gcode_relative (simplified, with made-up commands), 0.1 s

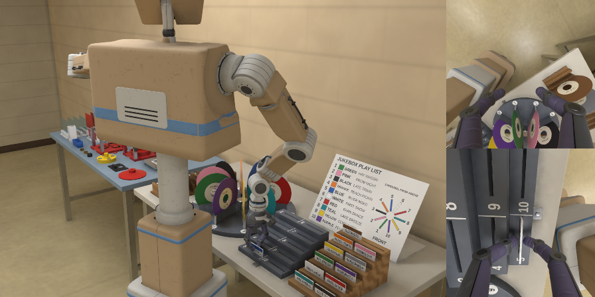R 231 -174 43, -4 1 -100, -94 34 4, 6, tips 0 -11 145, 0 12 146. L 267 417 310, -5 -3 -100, 82 58 -6, 52, tips 0 34 146, 0 -34 146. Base. Camera -1020 -877 880, 79 53 -31, 55 -83 -1

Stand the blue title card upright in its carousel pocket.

T1 G91 G1 X0.1 Y0.1 Z0.7 A0.0 B0.0 C0.0 S7.4
T2 G91 G1 X0.0 Y0.0 Z0.0 A0.0 B0.0 C0.0 S52.4
